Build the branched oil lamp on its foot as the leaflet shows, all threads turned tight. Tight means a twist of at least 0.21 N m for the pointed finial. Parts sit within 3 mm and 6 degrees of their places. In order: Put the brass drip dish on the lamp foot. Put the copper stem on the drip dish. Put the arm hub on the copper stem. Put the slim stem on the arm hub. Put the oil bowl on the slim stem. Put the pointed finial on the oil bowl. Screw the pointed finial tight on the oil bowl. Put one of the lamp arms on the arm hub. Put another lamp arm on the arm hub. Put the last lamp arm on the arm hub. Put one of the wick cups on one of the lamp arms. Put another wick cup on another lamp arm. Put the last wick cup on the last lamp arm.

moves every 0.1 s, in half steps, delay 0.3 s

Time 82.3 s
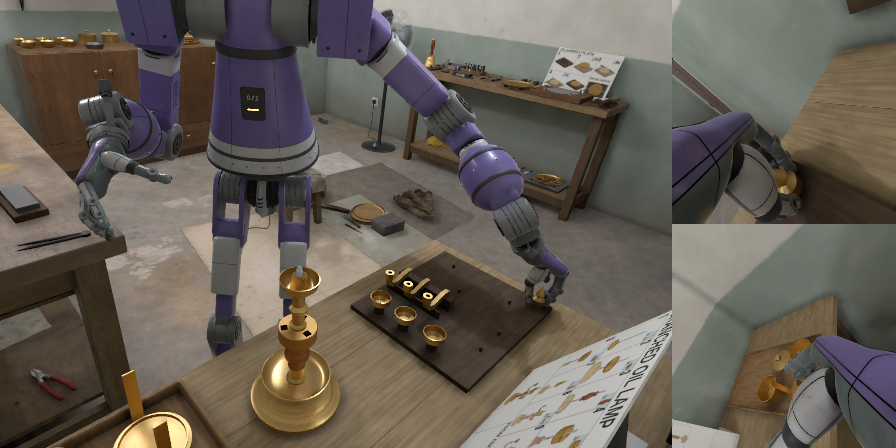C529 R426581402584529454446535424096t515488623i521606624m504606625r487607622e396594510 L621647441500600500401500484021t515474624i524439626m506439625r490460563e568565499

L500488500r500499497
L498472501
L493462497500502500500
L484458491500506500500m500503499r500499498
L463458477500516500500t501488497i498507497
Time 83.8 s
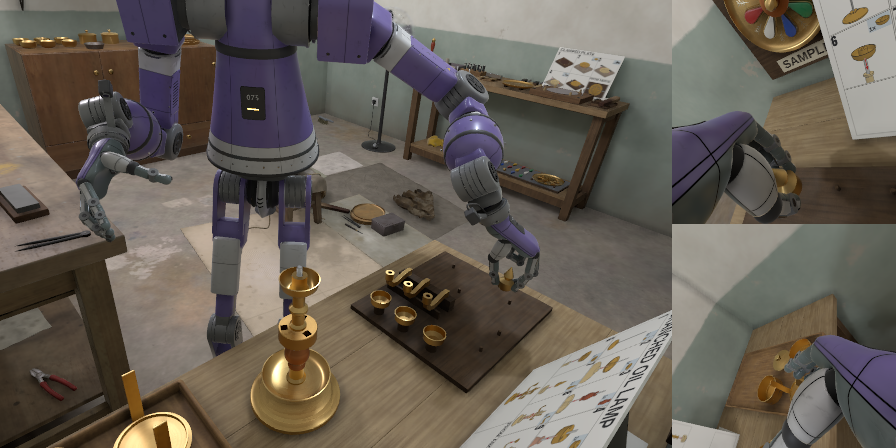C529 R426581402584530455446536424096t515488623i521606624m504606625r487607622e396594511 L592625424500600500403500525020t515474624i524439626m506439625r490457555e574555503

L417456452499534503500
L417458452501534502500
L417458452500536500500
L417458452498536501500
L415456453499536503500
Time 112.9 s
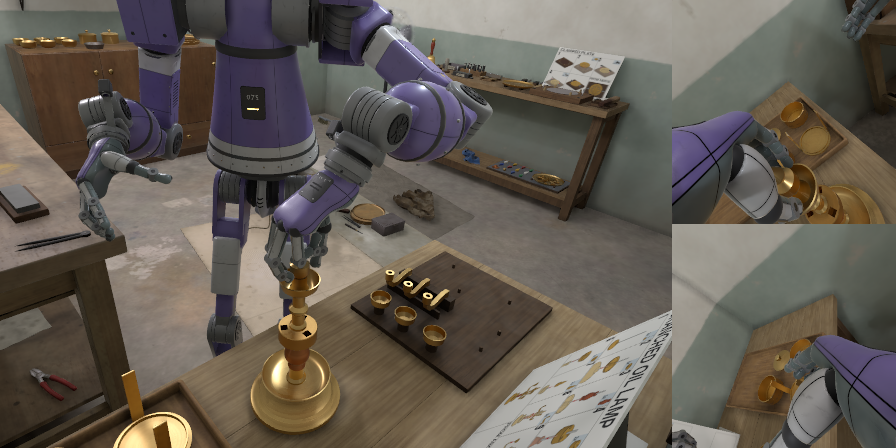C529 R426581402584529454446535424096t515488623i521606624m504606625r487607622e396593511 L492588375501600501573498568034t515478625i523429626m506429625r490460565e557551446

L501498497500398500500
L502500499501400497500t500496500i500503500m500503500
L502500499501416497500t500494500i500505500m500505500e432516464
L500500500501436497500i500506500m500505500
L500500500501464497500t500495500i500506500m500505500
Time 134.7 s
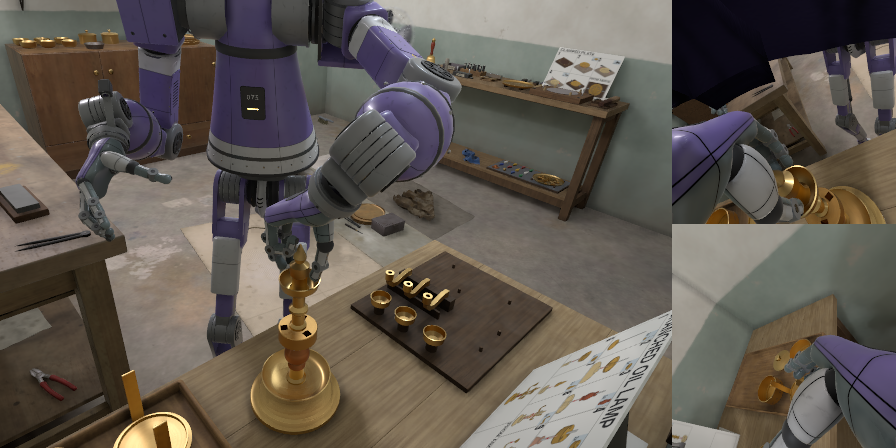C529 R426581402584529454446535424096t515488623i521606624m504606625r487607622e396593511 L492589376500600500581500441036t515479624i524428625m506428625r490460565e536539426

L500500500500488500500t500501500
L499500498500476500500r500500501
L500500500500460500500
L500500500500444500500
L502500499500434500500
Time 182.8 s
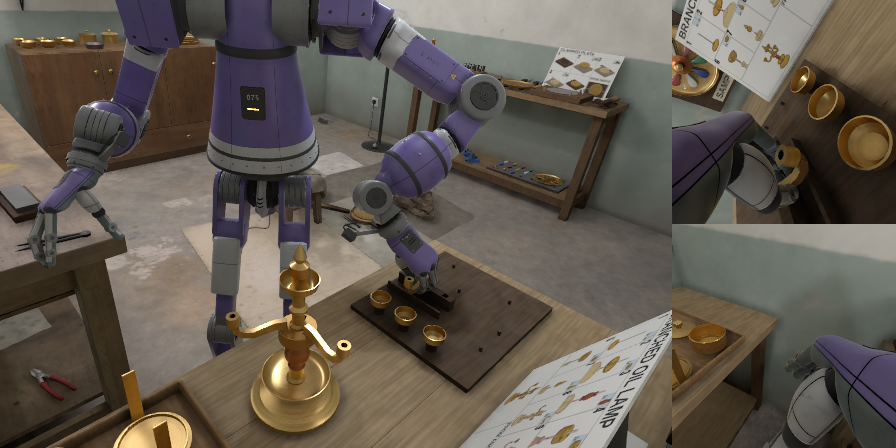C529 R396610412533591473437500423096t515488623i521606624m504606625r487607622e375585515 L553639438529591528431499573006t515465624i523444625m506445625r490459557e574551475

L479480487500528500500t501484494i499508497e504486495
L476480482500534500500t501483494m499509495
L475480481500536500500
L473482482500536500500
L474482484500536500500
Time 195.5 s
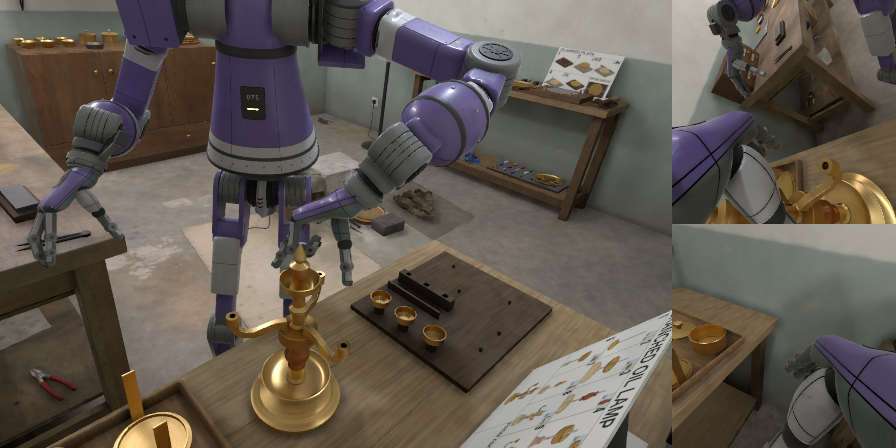C529 R396610412533590473437500423096t515488623i521606624m504606625r487607622e375585515 L496600389489593464595499468072t515512623i515394624m506456575r490459566e568534450

Le490548517
Le487550516
L500500500e484552516
Le477554516
Le471556515
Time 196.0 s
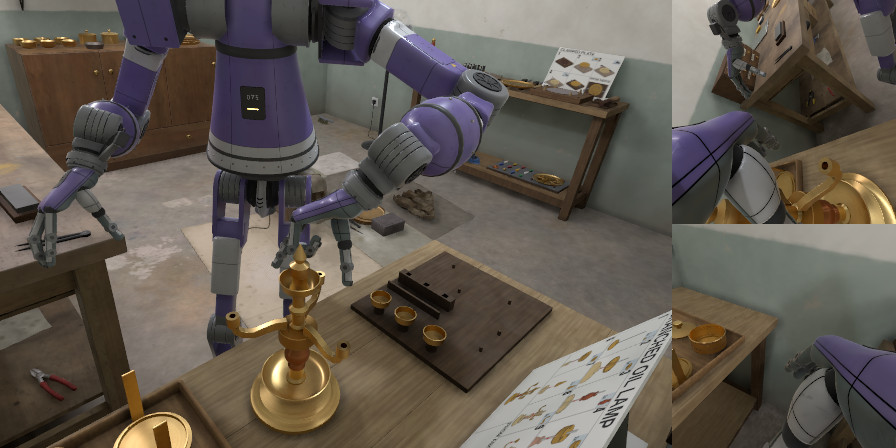C529 R396610412533590473437500423096t515488623i521606624m504606625r487607622e375585515 L496600389489593464595499468072t515512623i515394624m506456575r490459566e566547454

Le467556515
Le460560512
Le455558511
Le446556510
Le440554507
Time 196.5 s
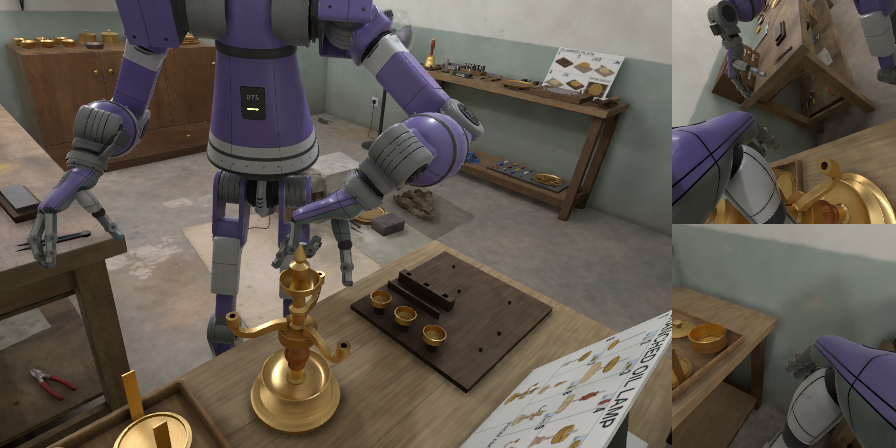C529 R396610412533591473437500423096t515488623i521606624m504606625r487607622e375585515 L496600389489593464595499468072t515512623i515394624m506456575r490459566e559562458

L499500498e434550506
Le427548503
L499498498499500498500e425540500
Le421536498
Le442522496
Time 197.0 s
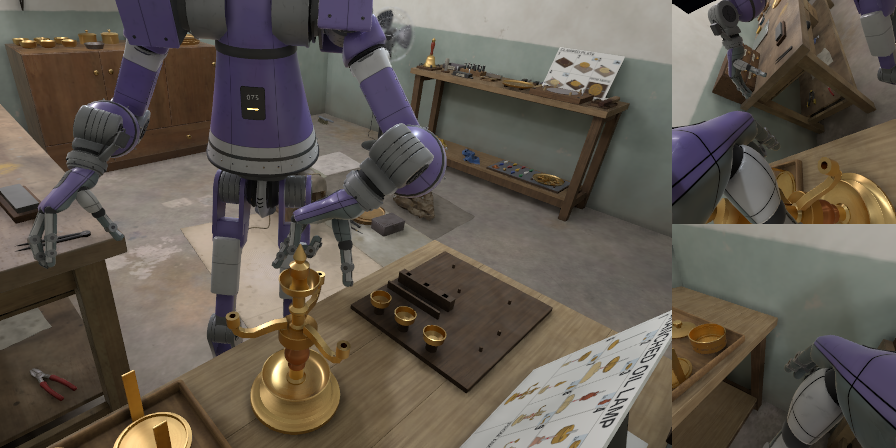C529 R396610412533591473437500423096t515488623i521606624m504606625r487607622e375585515 L496600389489593464595499468072t515512623i515394624m506456575r490459566e544577461

L497500499
hold
hold
hold
hold
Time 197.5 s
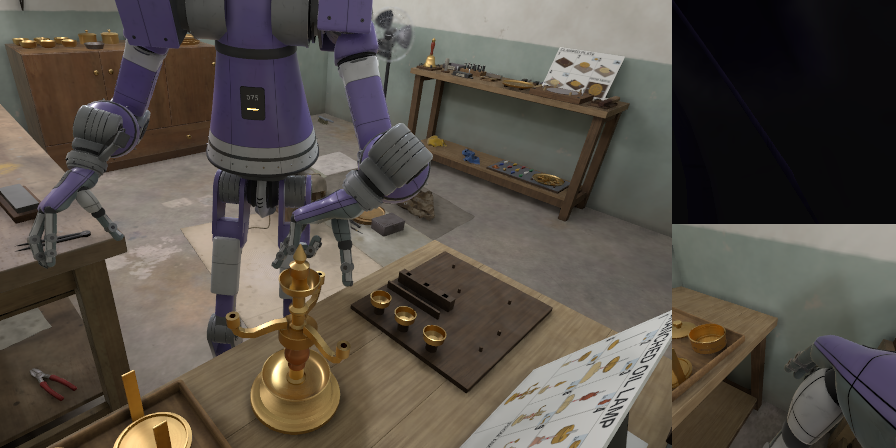C529 R396610412533591473437500423096t515488623i521606624m504606625r487607622e375585515 L496600389489593464595499468072t515512623i515394624m506456575r490459566e529584461

L500500500
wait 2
L505498504503496501500t501492502i500507502
L510498508506490501500t501486502i500513502e514500510
L517496515507482500500t500483501i500516501e528500520
L525492522510474500500t500488500i500512500e536498529
L530492526511470502500t500490500i500510500e541498532
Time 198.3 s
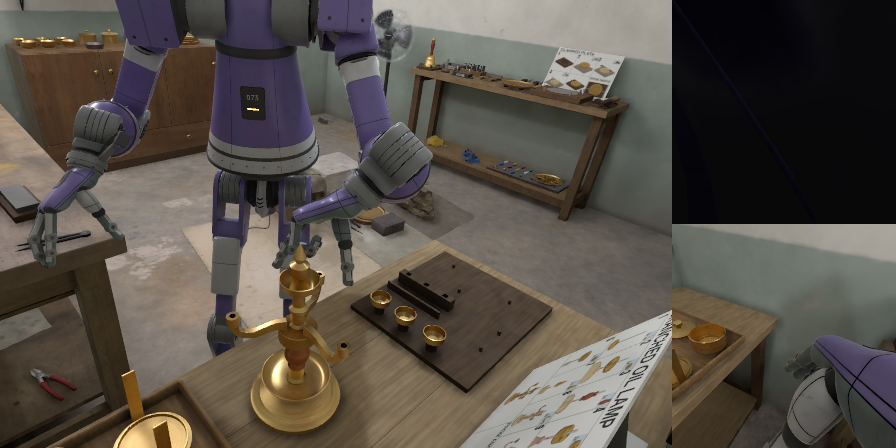C529 R396610412533591473437500423096t515488623i521606624m504606625r487607622e375585515 L496600390490593464595499469070t515511623i515396624m506456575r490459566e529584461

L532492526514468503500t500496500i500503500e542496534
L533494528516466502500t500491500i500508500m500500498r500500499e542494534
L532490526513468501500t500496500i500503500m501500500r500500501e530496533
L531492528513468501500t500497500i500504500r500501500
L531494528514468503500t500490499i500510499m500500498r500500498
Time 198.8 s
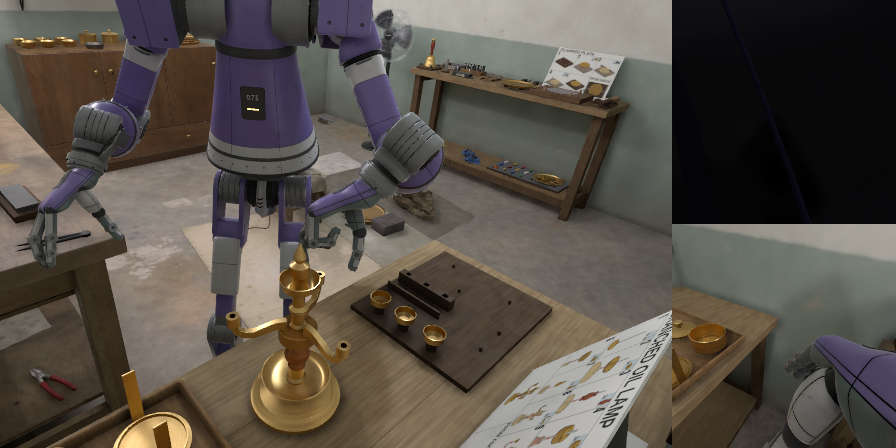C529 R396611412533591473437500423096t515488623i521606624m504606625r487607622e375585516 L504598396497596472600502493040t515491625i515415626m506456575r490459566e539584468

L532496526514468503500t500499500i500502500m499500500r499500500
L533498524514468503500t500502500i500498500r500500501
L531502525514466503500
L528506524512466504500m500500501
L527512523512468507500
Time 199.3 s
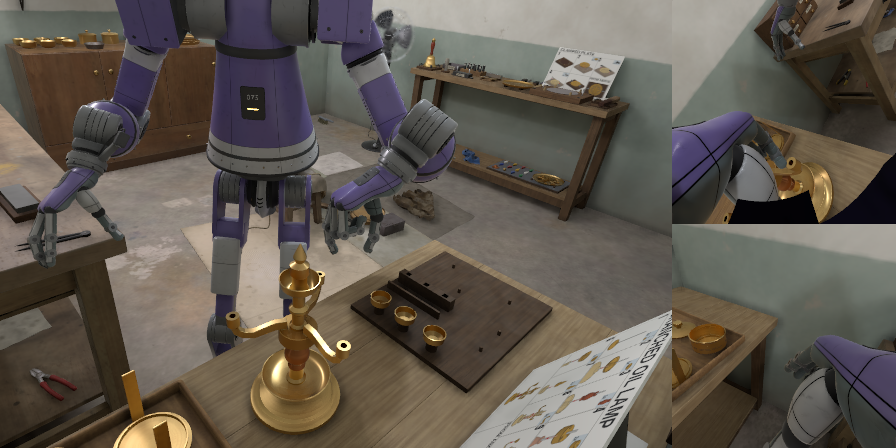C529 R396610412533590473437500423096t515488623i521606624m504606625r487607622e375585515 L513596404502599484597502525026t515482624i515425625m506456573r490460564e544584477

L529518521511468509500
L529524521509468510500
L525528519507468510500e478516542
L525532519508468512500e472516541
L522532519508468512500
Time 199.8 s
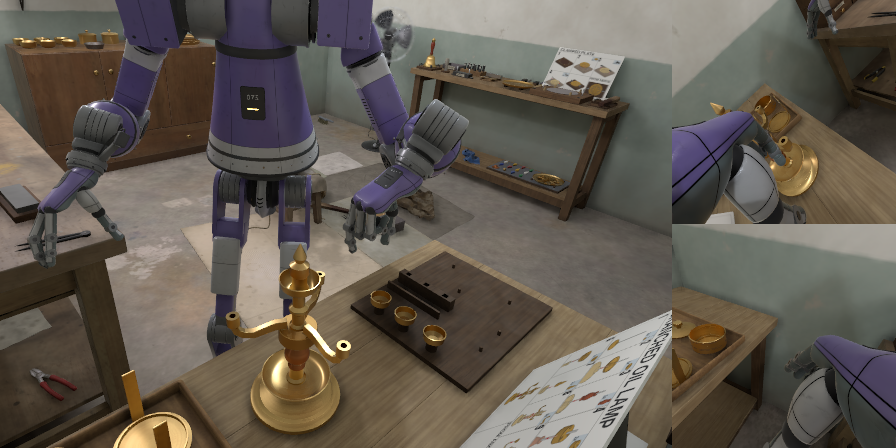C529 R396610412533590473437500423096t515488623i521606624m504606625r487607622e375585515 L521599411499600497584503554034t515487624i515420625m506456574r490460566e544586487

L524534518508466512500
L525536519508466512500
L525536519506468513500
L523534520505468511500
L523534520507468510500
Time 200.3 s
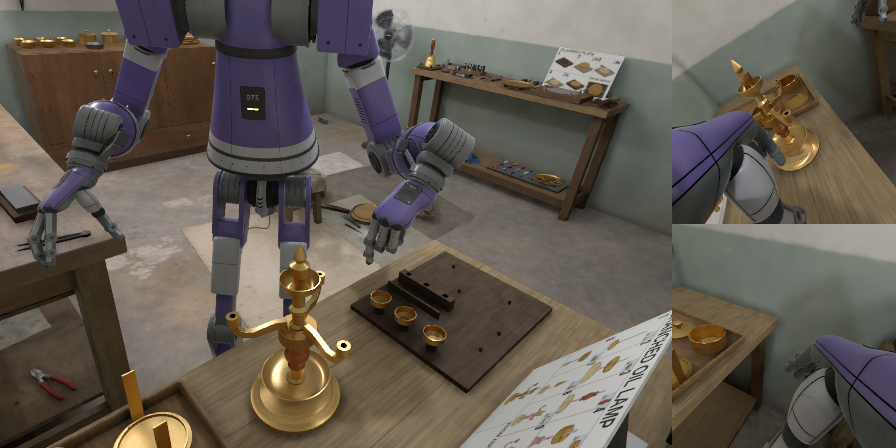C529 R396610412533590473437500423096t515488623i521606624m504606625r487607622e375585515 L527607416487599502562506578034t515487624i515420625m506456574r490460566e537589498

L525534519508468512500
L525536519508468512500
L523536520506468513500e479502529
L523536520506466513500e490496536
L523534520508466512500e499490537
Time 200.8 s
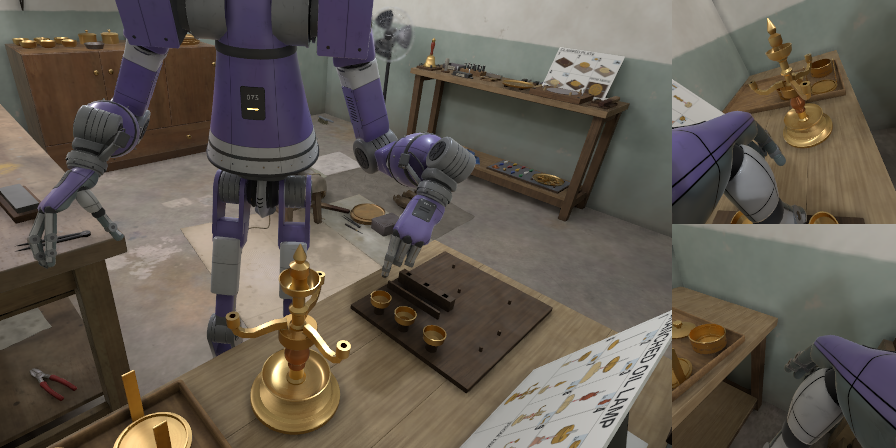C529 R396610412533591473437500423096t515488623i521606624m504606625r487607622e375585515 L534617422475597502534507594034t515487624i515420625m506456574r490460566e530591508

L522532519507470510500e502488535
L521530517504474509500e504490531
L516522513504480507500e505492525
L510512508503486505500e506492515
L504506502e503496508
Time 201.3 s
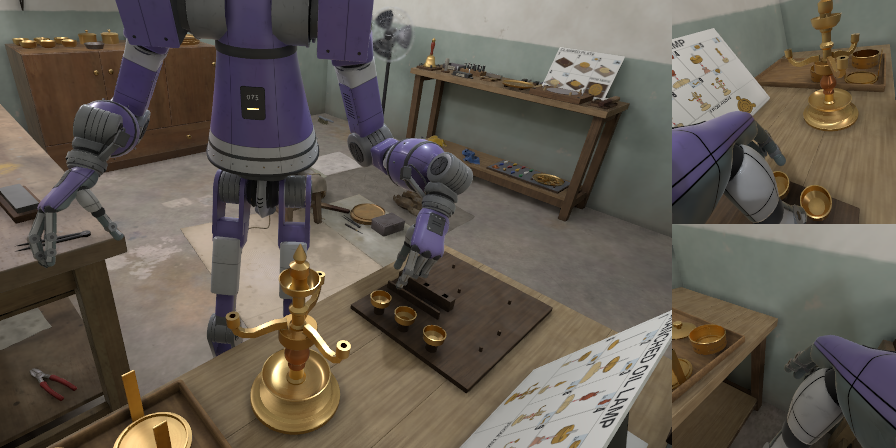C529 R396610412533590473437500423096t515488623i521606624m504606625r487607622e375585515 L540626427463593499503502600034t515487624i515420625m506456574r490460566e527590517

L500504500500498500500e501498504
Le499500503
hold
L498500501
L489504498
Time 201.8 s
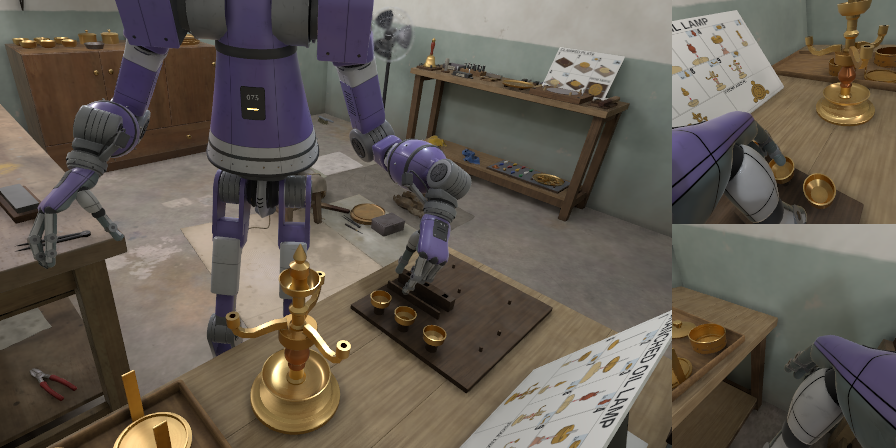C529 R396611412533591473437500423096t515488623i521606624m504606625r487607622e375585515 L542630429460592497492500600034t515487624i515420625m506456574r490460566e528588520

L476514497e498498508
L463522496e500494514
L459530496e500494514
L469532497e505494511
L481534501e504496507
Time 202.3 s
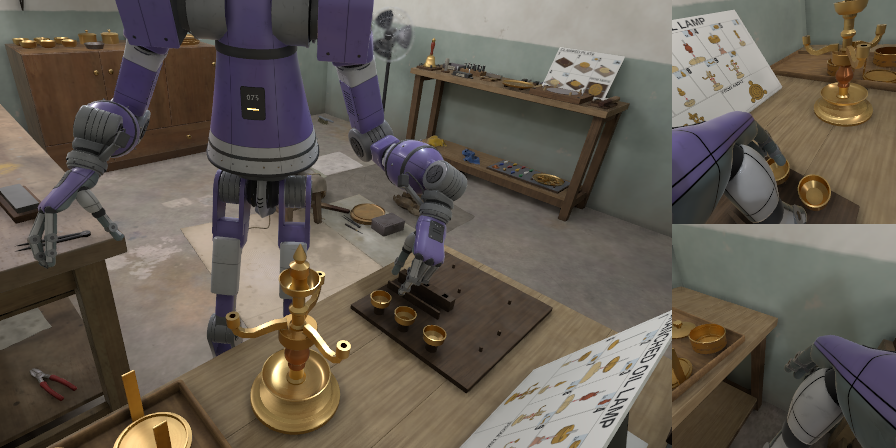C529 R396610412533591473437500423096t515488623i521606624m504606625r487607622e375585515 L539631429460592497492500600034t515487624i515420625m506456574r490460566e528588521

L493528500e498500501
L498524501e495504496
L500514500
hold
L500500500
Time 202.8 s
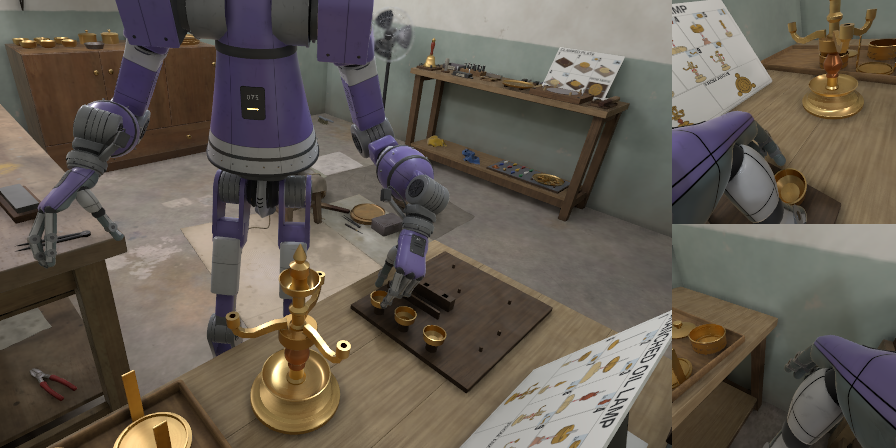C529 R396610412533590473437500423096t515488623i521606624m504606625r487607622e375585515 L532640428460592497492500600034t515487624i515420625m506456574r490460566e528587523

Lt500497500i500503500
Lt500494500i500505500
hold
Lt500495500i500505500
Lt500496500i500505500
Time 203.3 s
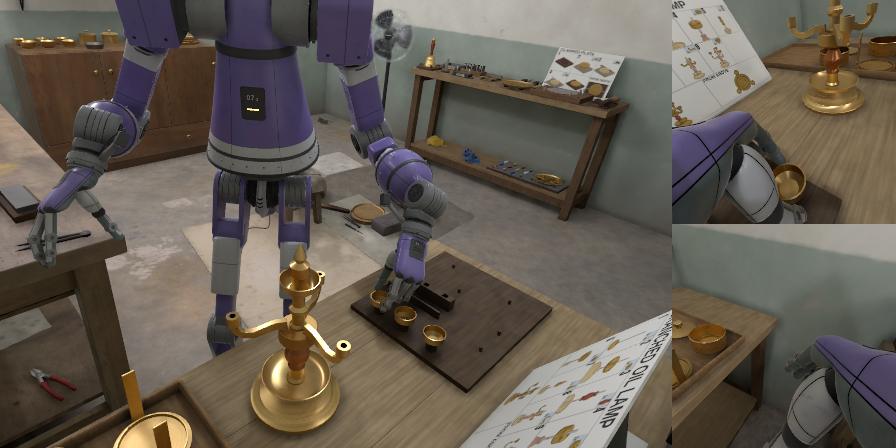C529 R396610412533591473437500423096t515488623i521606624m504606625r487607622e375586515 L532641428460592497492500600032t515485624i515421625m506456574r490460566e528588523

Lt500496500i500505500
Lt499500500i500501500
Lt500496499i500505499m500500499r500500499
Lt501491498i501509498m500500497r500500497
Lt501489498i501512498
Li501511498m500500497r500500497
Lt501489498i501512498m500500497r500500497
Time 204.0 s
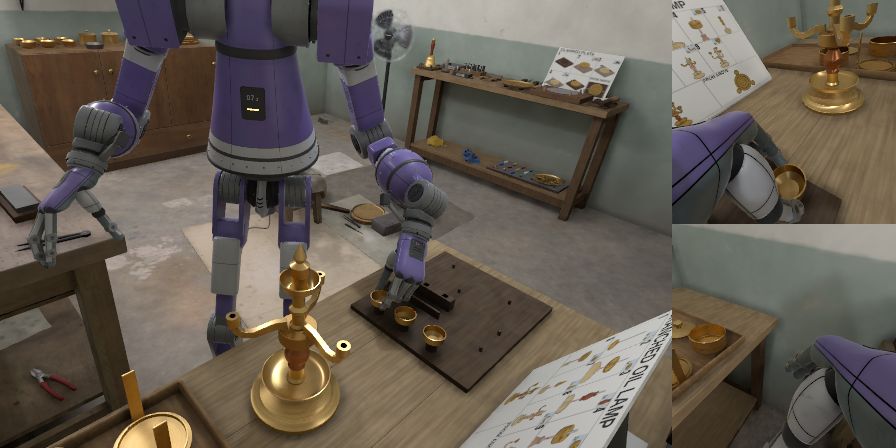C529 R396610412533591473437500423096t515488623i521606624m504606625r487607622e375586515 L532641428460592497492500600024t515480624i515426626m506456574r490460566e528588523

Lm500500497r500500497
Lm500500497r500500497
L500500500m500500497r500499497
L500498500
L500488500m500500497r500499498
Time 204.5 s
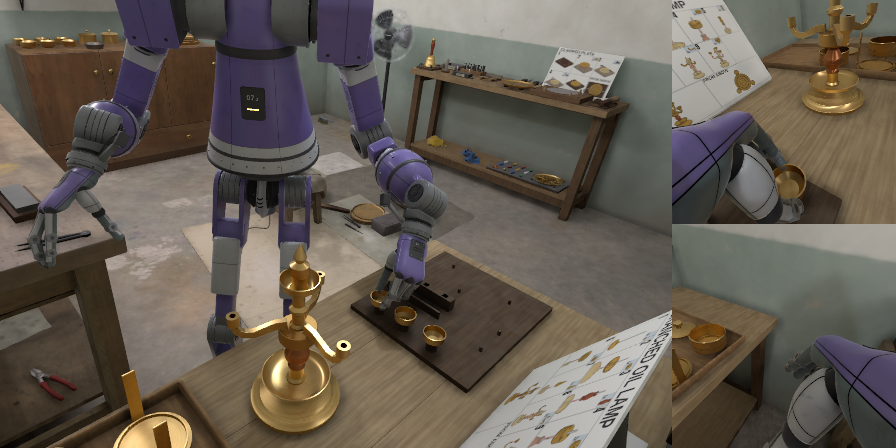C529 R396610412533591473437500423096t515488623i521606624m504606625r487607622e375586515 L532641428460592497492500600022t515479624i515428625m506456569r490460561e528588523

L500474500
L500464500m500500497r500499498
L498458497
L491452487m500499498r500499499
L482450473
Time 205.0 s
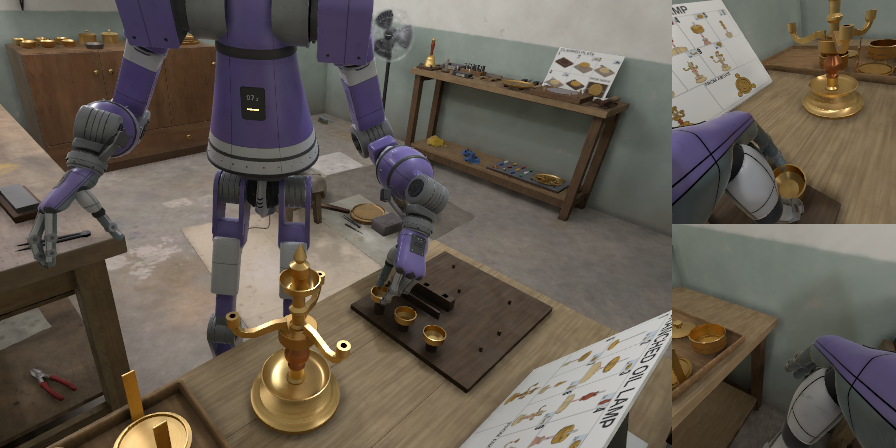C529 R396610412533591473437500423096t515488623i521606624m504606625r487607622e375586515 L532638428460592497492500600022t515479624i515428625m506456565r490459557e528587524

L470442460
L462432448
L460430445
L459428443e502516431
L459428443e500514425
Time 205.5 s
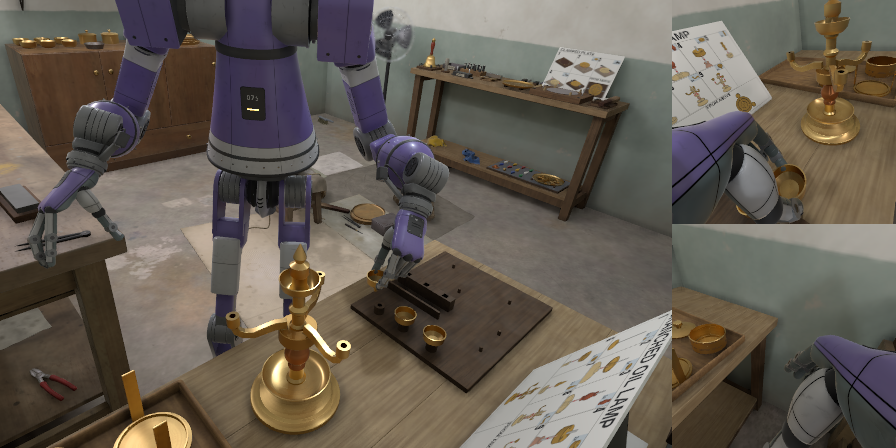C529 R396610412533591473437500423096t515488623i521606624m504606625r487607622e375586515 L527623421460592497492500600022t515479624i515428625m506455562r490457556e530588520

L459430446e502510421
L461430446
L466438453
L475454466
L485474478
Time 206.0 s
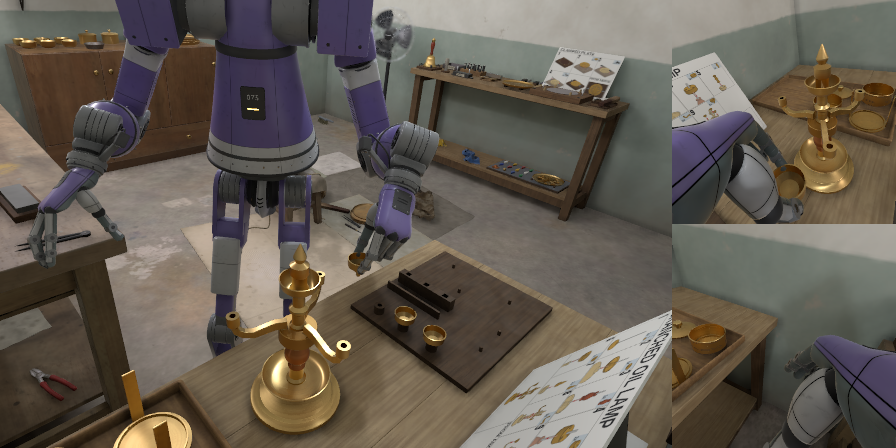C529 R396611412533591473437500423096t515488623i521606624m504606625r487607622e375585515 L516604406460592497492500600022t515479624i515428625m506455562r490457556e531592501

L493486490498500501500
hold
L500500500
hold
L497500499
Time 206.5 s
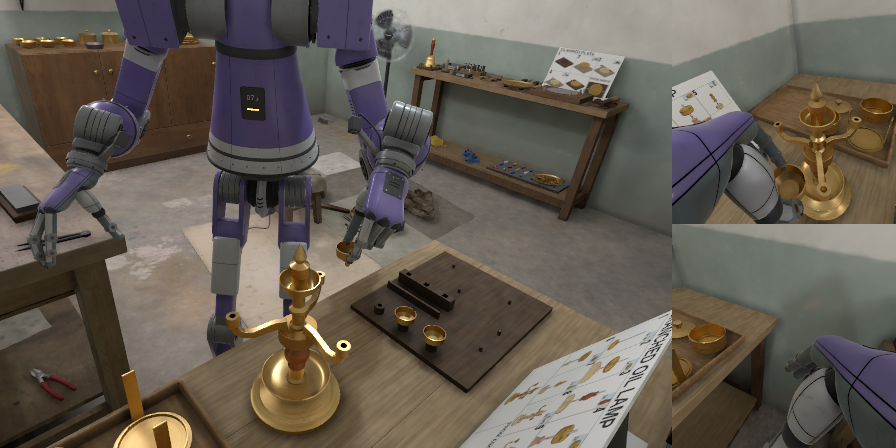C529 R396610412533591473437500423096t515488623i521606624m504606625r487607622e375586515 L511595399460592497492500600022t515479624i515428625m506455562r490457556e532591488

L490502500
L480502499498500501500
L467504498
L460506498496500501500
L461506500
L468508500497500499500
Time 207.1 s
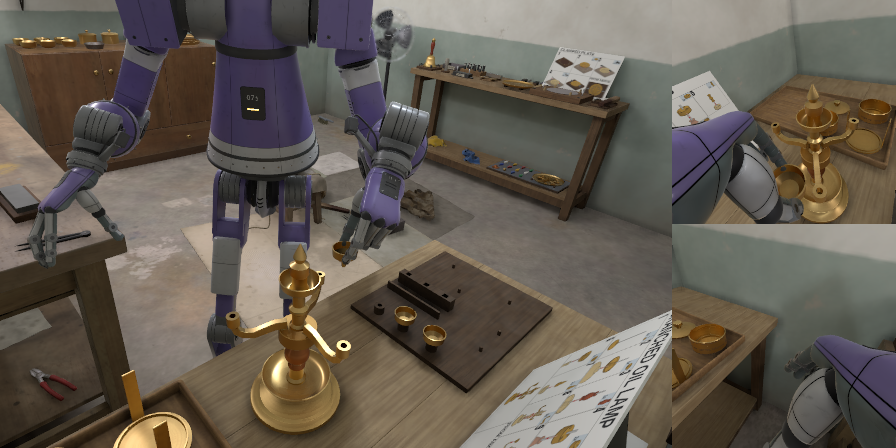C529 R396610412533591473437500423096t515488623i521606624m504606625r487607622e375585515 L509595399460591496492501600022t515479624i515428625m506455562r490457556e530592488

L483510500
L493512500498500501500
L499510498
L500508500
L500508500
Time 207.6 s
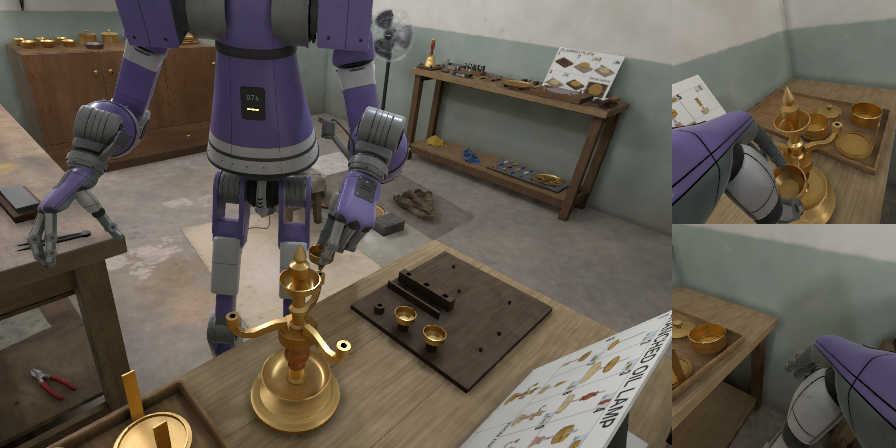C529 R396610412533591473437500423096t515488623i521606624m504606625r487607622e375585515 L500597399460591494492503600022t515479624i515428625m506455562r490457556e525593489

L500506500
L500504500
hold
hold
hold
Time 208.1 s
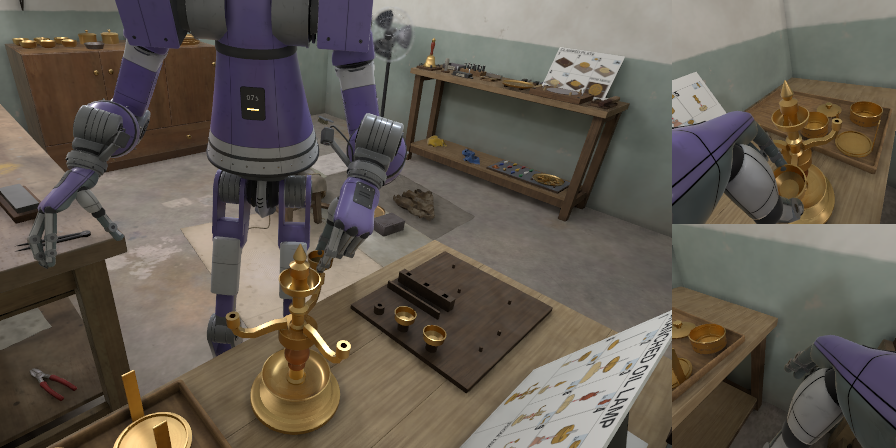C529 R396610412533591473437500423096t515488623i521606624m504606625r487607622e375585515 L500600398459591493492504600022t515479624i515428625m506455562r490457556e525594491

L500504500
L500510500
L499512498
L499510498
L500506500
hold
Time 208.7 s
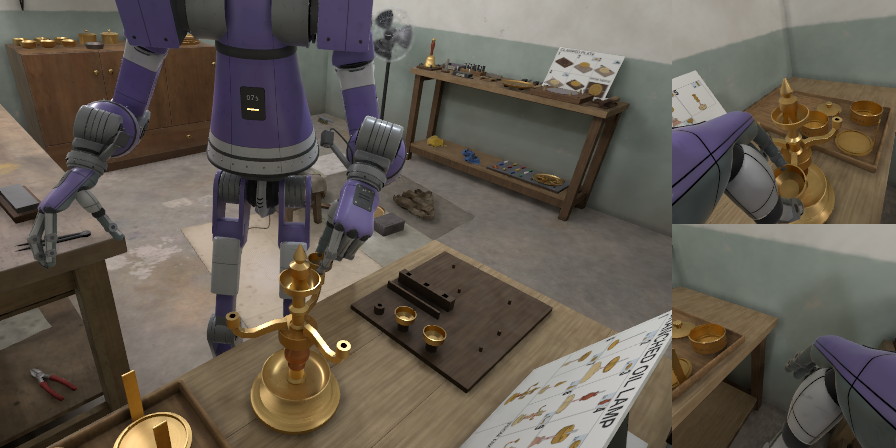C529 R396610412533591473437500423096t515488623i521606624m504606625r487607622e375585515 L500601398459591493492504600022t515479624i515428625m506455562r490457556e525594491

hold
Lt500492499i501508499
Lt500497500i500503500
Lt500501500i500499500
Lt500501500i500499500
Lt500502500i500498500
Lt500502500i500498500
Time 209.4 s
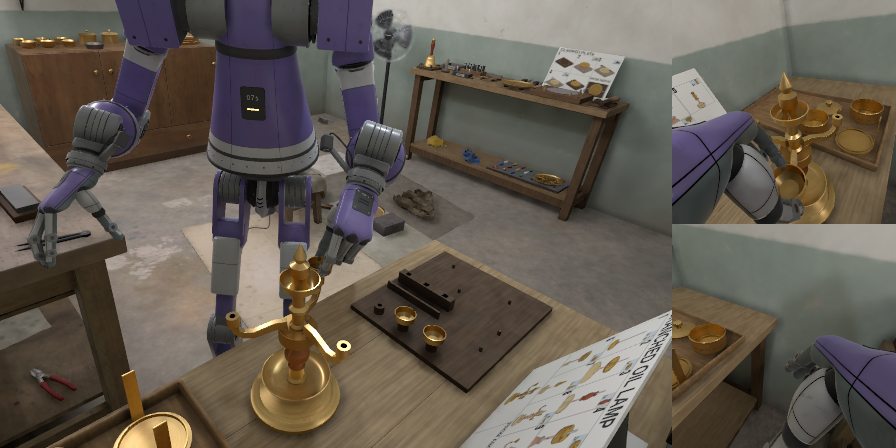C529 R396610412533591473437500423096t515488623i521606624m504606625r487607622e375585515 L500602398459591493492504600023t515479624i515428626m506455562r490457556e524594492

Lt500504500i500496500
Lt500503500m500500501r500500501
Lm500501506r500501505
Lm500500507r500501505
Lm500500506r500501505
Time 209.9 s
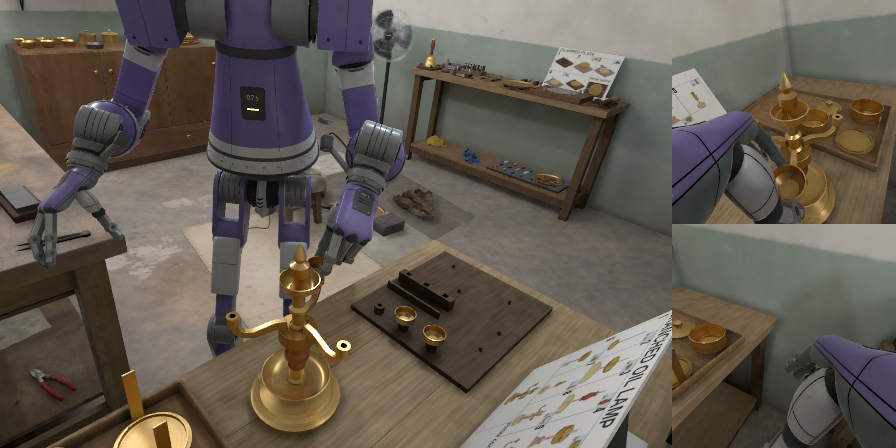C529 R396610412533591473437500423096t515488623i521606624m504606625r487607622e375585515 L500602398459591493492504600028t515483624i515424626m506455562r490457556e524594492

Lm500500506r500501505
Lm500501505r500501505
hold
hold
L506488501t500502500i500498500
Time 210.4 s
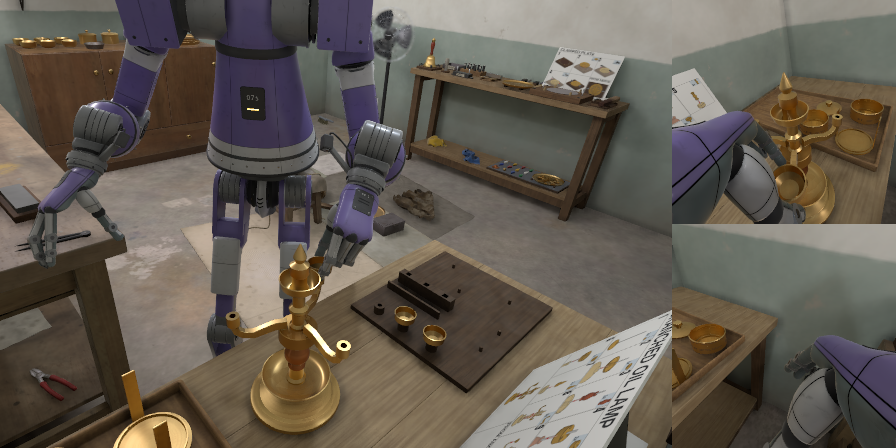C529 R396610412533591473437500423096t515488623i521606624m504606625r487607622e375585515 L500602398459591493492504600031t515484624i515422626m506456571r490459563e524594492

L516474502
L532462505
L548460506
L563480508500496500500e527490501
L574512510503494501500e521494520
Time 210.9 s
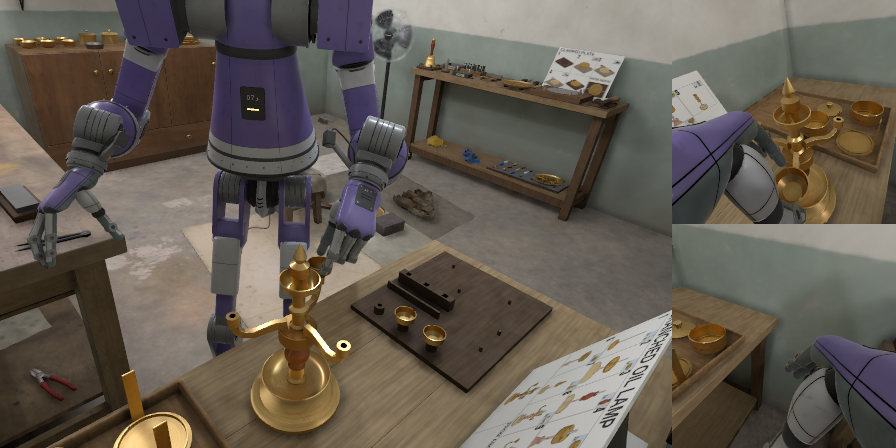C529 R396610412533591473437500423096t515488623i521606624m504606625r487607622e375585515 L501600398459591493492504600032t515486624i515421626m506457574r490460566e526593491

L582538510503492501500
L584552511502488499500
L586558512502488499500
L586560512502488499500
L586560512502488499500
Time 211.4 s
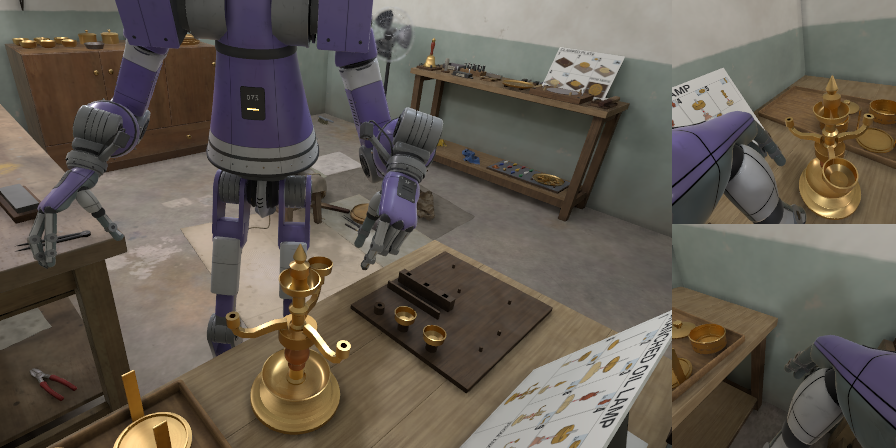C529 R396610412533590473437500423096t515488623i521606624m504606625r487607622e375585515 L517597400459591493489503599033t515486624i515420626m506457574r490460566e533591494

L584558513502488499500
L584558513502488499500
L583560512502488499500
L579554509502488499500e508496497
L572550510502490499500e506498494
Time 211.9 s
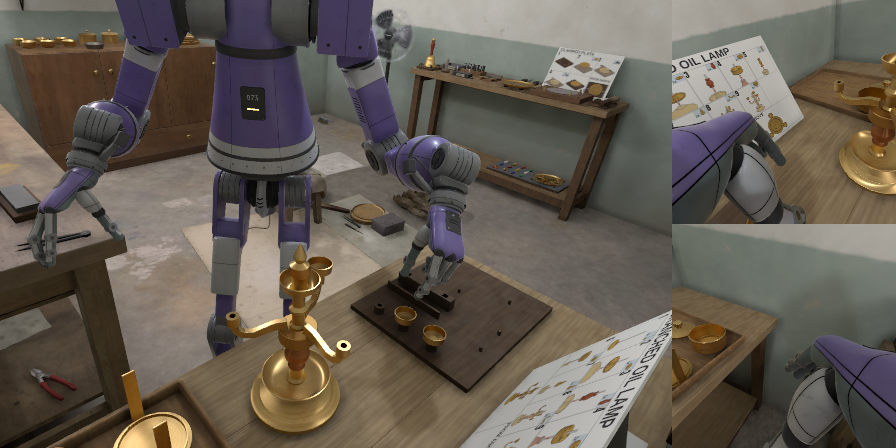C529 R396610412533590473437500423096t515488623i521606624m504606625r487607622e375585515 L542614404460591490477501597033t515486624i515420626m506457574r490460566e537589502

L552536509500492500500
L532522505
L516510502
L504502499501498497500
L500500500
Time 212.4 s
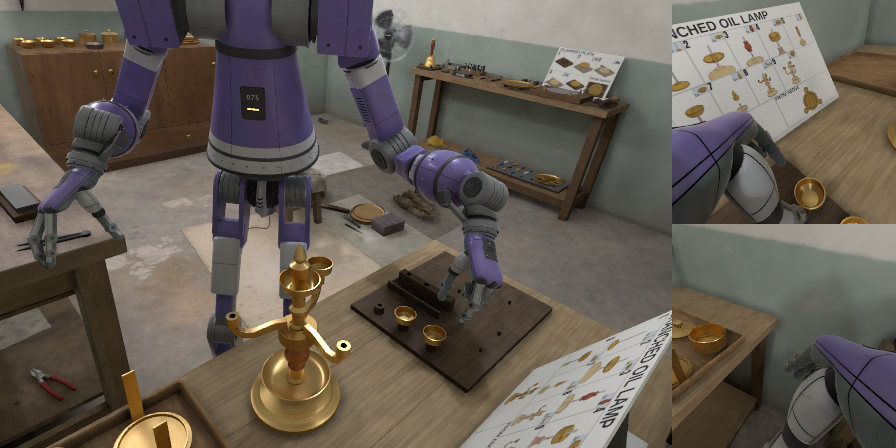C529 R396611412533591473437500423096t515488623i521606624m504606625r487607622e375585515 L562628407461591487468500595033t515486624i515420626m506457574r490460566e540588502

hold
L497502499
L488506496
L478514493
L466524489
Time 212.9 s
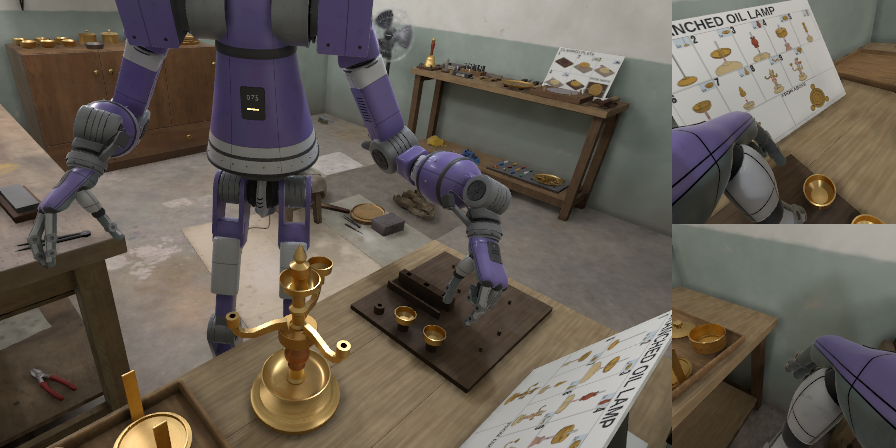C529 R396610412533591473437500423096t515488623i521606624m504606625r487607622e375585515 L564630407462592486467500594033t515486624i515420626m506457574r490460566e540588501

L459532486
L468532488
L483532492
L493528497
L498526501
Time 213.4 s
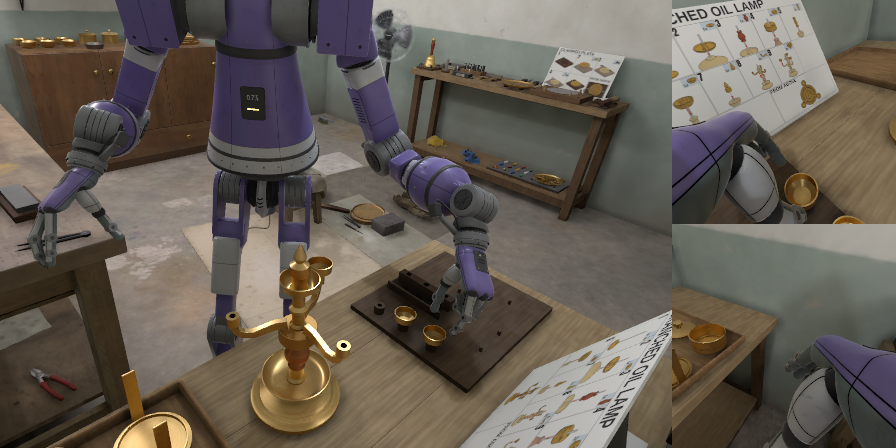C529 R396610412533591473437500423096t515488623i521606624m504606625r487607622e375585515 L557635405462592487467500594033t515486624i515420626m506457574r490460566e536590501

L500516500
hold
L500500500
Lt500497500i500503500
Lt500494500i500505500
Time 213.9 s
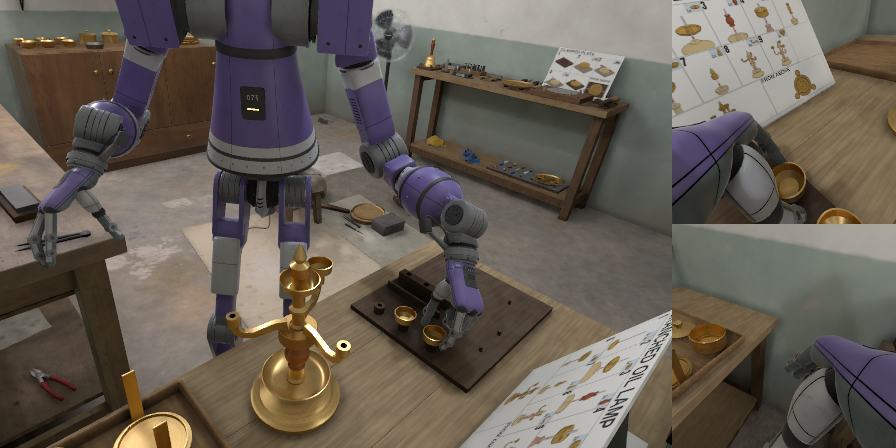C529 R396610412533591473437500423096t515488623i521606624m504606625r487607622e375585515 L555642404462592487467500594033t515486624i515420626m506457574r490460566e534591499

Li500505500
Lt500495500i500506500
Lt500496500i500506500
Lt500496500i500506500
Lt500498499i500504499
Lt501494499i501508498m500500499r500500498
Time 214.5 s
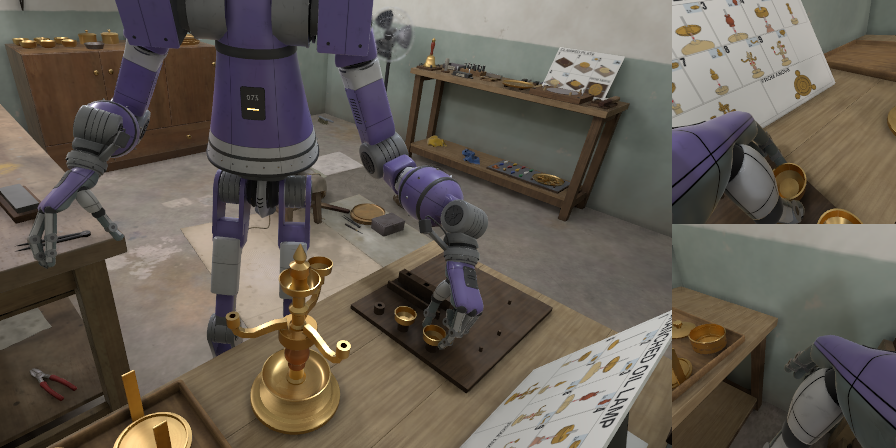C529 R396610412533591473437500423096t515488623i521606624m504606625r487607622e375585515 L555642404462592487467500594025t515481625i515425626m506457574r490460566e534591499

Lt501490498i501512497m500500497r500500497
Lt501489498
Lt501488498i501512498m500500497r500500497
Lm500500497r500500497
Lm500500497
